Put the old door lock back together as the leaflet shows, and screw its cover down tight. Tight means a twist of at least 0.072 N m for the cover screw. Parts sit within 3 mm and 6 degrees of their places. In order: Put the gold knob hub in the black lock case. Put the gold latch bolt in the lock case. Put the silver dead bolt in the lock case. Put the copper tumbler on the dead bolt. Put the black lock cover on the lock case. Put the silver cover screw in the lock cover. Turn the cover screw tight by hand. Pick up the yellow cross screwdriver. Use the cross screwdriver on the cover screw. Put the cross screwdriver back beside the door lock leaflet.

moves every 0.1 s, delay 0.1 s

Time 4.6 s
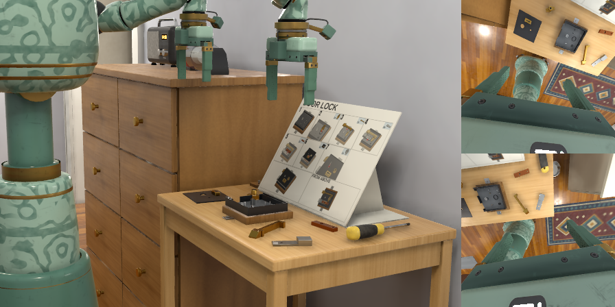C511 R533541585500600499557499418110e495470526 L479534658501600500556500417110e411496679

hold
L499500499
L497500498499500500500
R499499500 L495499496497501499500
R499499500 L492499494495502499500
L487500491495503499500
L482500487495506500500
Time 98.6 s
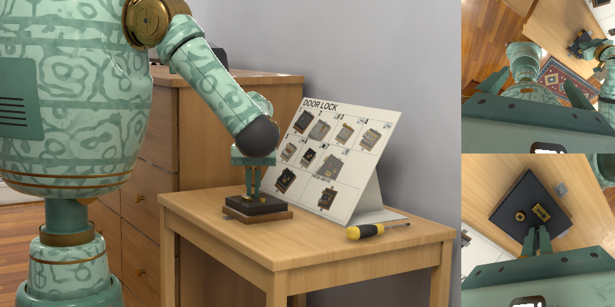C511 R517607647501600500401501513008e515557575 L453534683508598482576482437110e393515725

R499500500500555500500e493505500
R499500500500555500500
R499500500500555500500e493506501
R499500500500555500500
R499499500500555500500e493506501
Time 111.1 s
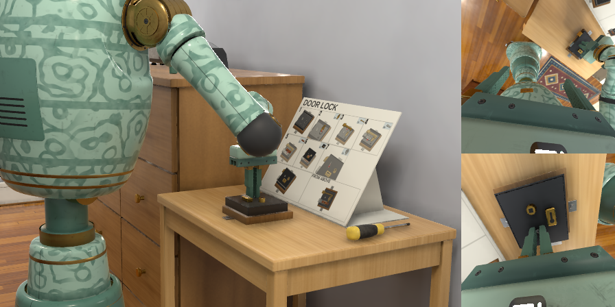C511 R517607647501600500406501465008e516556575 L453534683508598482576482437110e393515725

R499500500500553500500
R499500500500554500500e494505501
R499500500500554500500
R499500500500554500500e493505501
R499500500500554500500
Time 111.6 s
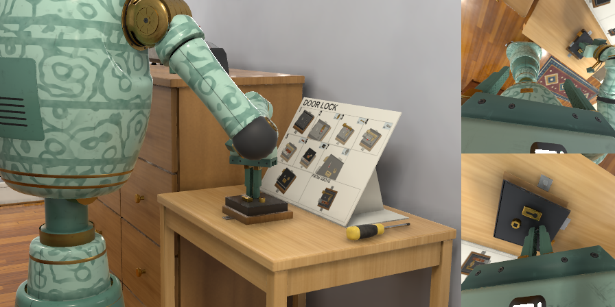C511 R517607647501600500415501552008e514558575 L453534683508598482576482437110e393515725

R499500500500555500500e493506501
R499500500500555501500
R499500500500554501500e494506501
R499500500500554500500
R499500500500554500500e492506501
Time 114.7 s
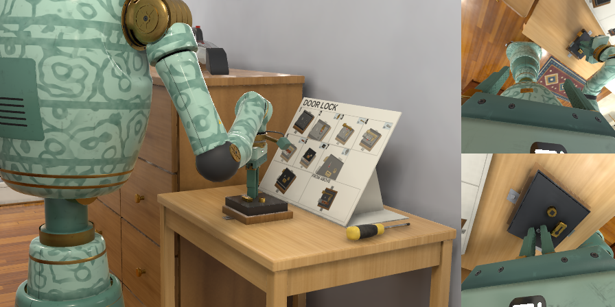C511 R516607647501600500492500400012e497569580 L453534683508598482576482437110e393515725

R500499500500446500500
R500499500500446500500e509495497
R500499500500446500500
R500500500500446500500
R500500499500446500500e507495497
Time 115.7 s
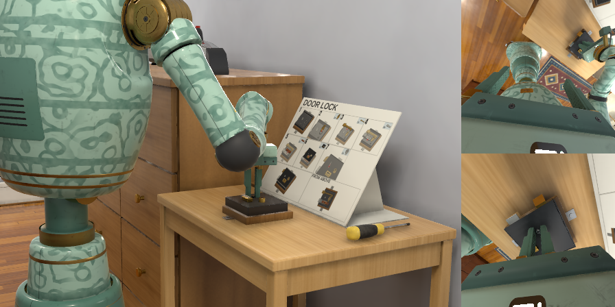C511 R516607647501600499592499538012e507563577 L453534683508598482576482437110e393515725

R500499500500447500500e506496498
R500499499500446500500
R500500500501446500500e506496497
R500500500501446500500
R499499499500446500500e505496499
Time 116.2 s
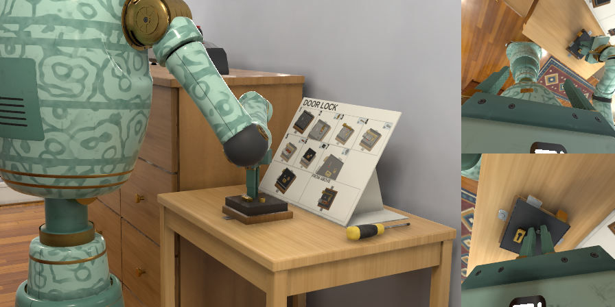C511 R516607647501600500516500599012e511561576 L453534683508598482576482437110e393515725

R500499499500447500500
R500500500500447500500e504496499
R500500500500446500500
R500499500500446500500e505496499
R500499500501446500500
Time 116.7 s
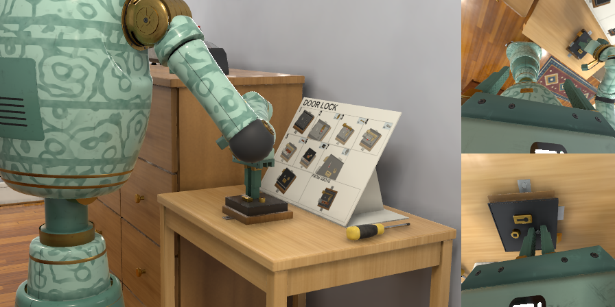C511 R516607647501600499425501566012e514558576 L453534683508598482576482437110e393515725

R499500500500446500500e504496499
R500500500500446500488
R500499500500446500500e504496499
R499499499500450500500
R499499499500468500500
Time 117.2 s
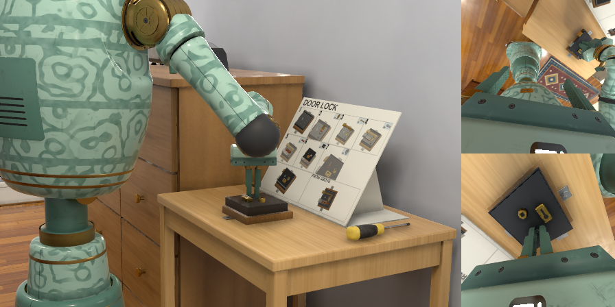C511 R517607647501600500402501480008e516556575 L453534683508598482576482437110e393515725

R499499499500491501500
R499499499500519501500e497503500
R499499499500543500500
R499499499500553500500e495505500
R499499499500554500500
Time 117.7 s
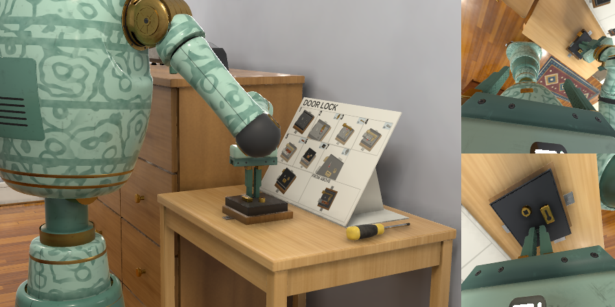C511 R517607647501600500400501493008e515557575 L453534683508598482576482437110e393515725

R499499499500555500500e494505501
R499499499500555500500
R499499499500555500500e494505501
R499499500500555501500
R498499500500555501500e494505502
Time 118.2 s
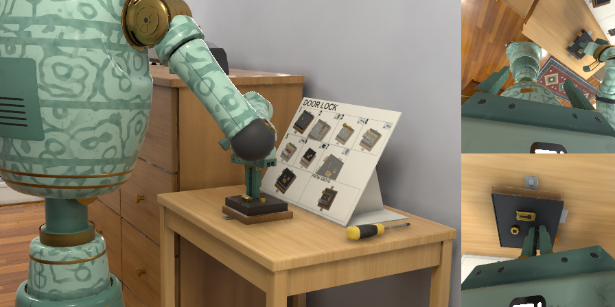C511 R517607647501600500434501575008e513559575 L453534683508598482576482437110e393515725

R498499500500554500500
R498499500500554500500e493505502
R498499500500555501500
R498499500500554501500e493506502
R498499500500554501500
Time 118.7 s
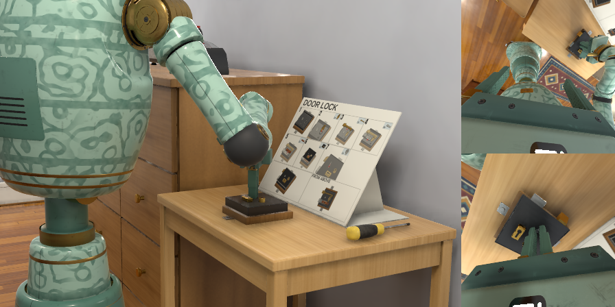C511 R517607647501600500531500595008e510561576 L453534683508598482576482437110e393515725

R498499501500554500500e493506502
R498499501500554500500
R499499501501555500500e491506502
R499499501501555501500
R499499501501555501500e491506503
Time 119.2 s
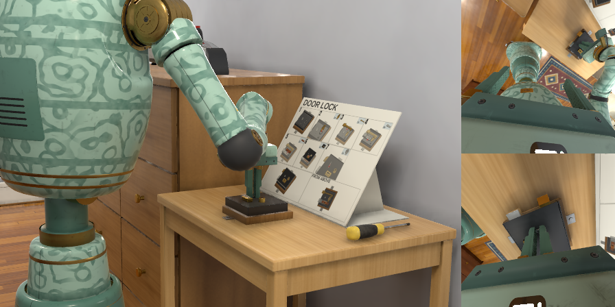C511 R517607647501600499597499523008e506564577 L453534683508598482576482437110e393515725

R499499501500554500500
R499499501500554500500e490507503
R499499501501554500500
R499499501501555500500e489507503
R499499501501555500500
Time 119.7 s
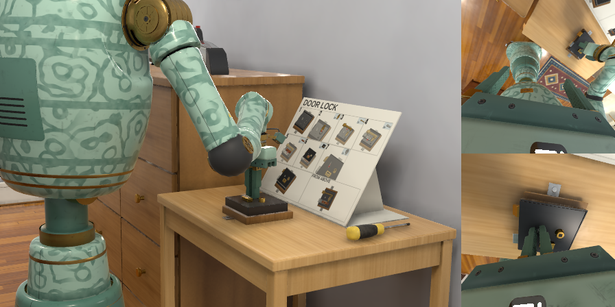C511 R516607647501600499570499429008e502567578 L453534683508598482576482437110e393515725

R499499501500554500500e488506505
R500499501500554500500
R500499501501554500500e487507506
R500499501501551500500
R500499501500531500500
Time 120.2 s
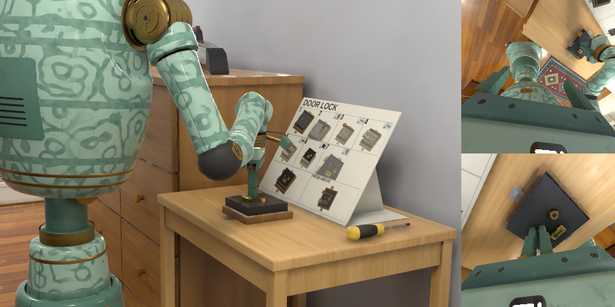C511 R516607647501600499466500406008e495571581 L453534683508598482576482437110e393515725

R500499501500511500500
hold
hold
R500499500501499500510
R500499500501494500504
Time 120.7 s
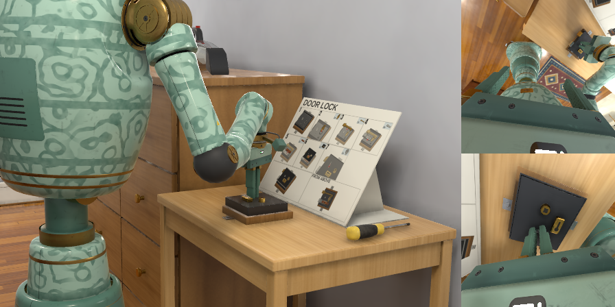C511 R516607647501600499449500414008e494571581 L453534683508598482576482437110e393515725

R499499500500476500500e503499498
R499500500500457499500
R500500500500449500500
R500499499500448500500e510494495
R500499500500448500500
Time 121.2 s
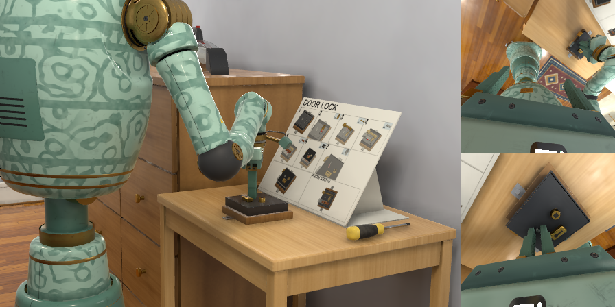C511 R516607647501600500501500400012e498569580 L453534683508598482576482437110e393515725

R500500500500448500500e509495497
R500500500500447500500
R500500499500447500500e508495497
R500499499500448500500
R499499500500448500500e507495497
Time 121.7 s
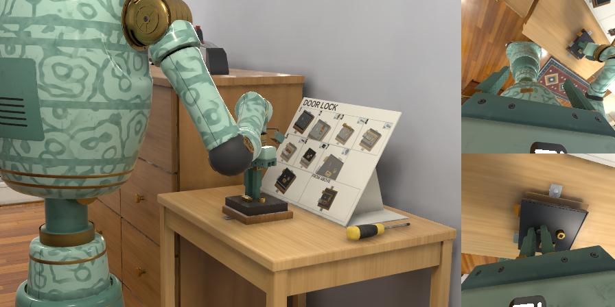C511 R516607647501600500589499454012e504566577 L453534683508598482576482437110e393515725

R500499500500447500500
R500500500500447500500e507495498
R500500499500448500500
R500500499500448500500e506496498
R500499500500448500500
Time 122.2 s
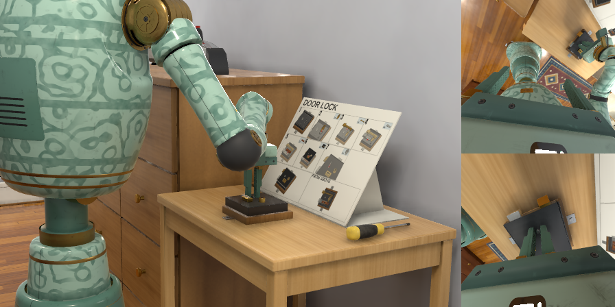C511 R516607647501600500587499549012e508563576 L453534683508598482576482437110e393515725

R500499500500447500500e505496499
R499499500500447500500
R499500500500448500500
R500500500501448500500e505496498
R500500499501448500488
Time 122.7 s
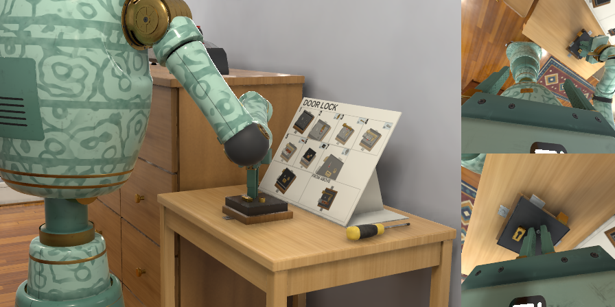C511 R516607647501600499516501599012e511561576 L453534683508598482576482437110e393515725

R500499499500448500500e504497499
R500499500500451500500
R500499500500468500500
R500499500500491500500
R500499500500520500500e497503501
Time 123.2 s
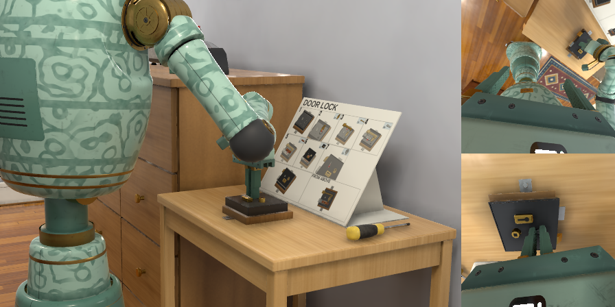C511 R516607647501600499435501576008e513559575 L453534683508598482576482437110e393515725

R500499501500543500500
R500499501500553500500e493505501
R500499500500555499500
R500499500500556499500e493505501
R500499500500556500500
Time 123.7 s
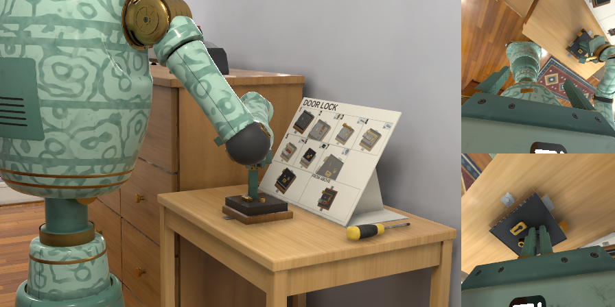C511 R516607647501600500502500600008e511560576 L453534683508598482576482437110e393515725

R500499500500555500500e493506502
R500499500500555500500
R500499500500554500500e492506502
R499499500500555500500
R499499500500555500500e492505502
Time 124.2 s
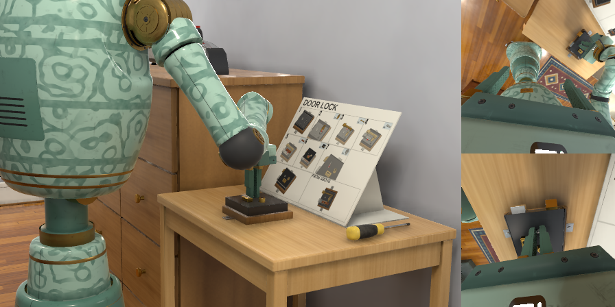C511 R517607647501600500592500539008e506564577 L453534683508598482576482437110e393515725

R499499500500554500500
R499499500500554500500e491506502
R499499500500555500500
R499499500501555500500e491506503
R499499500501555500500
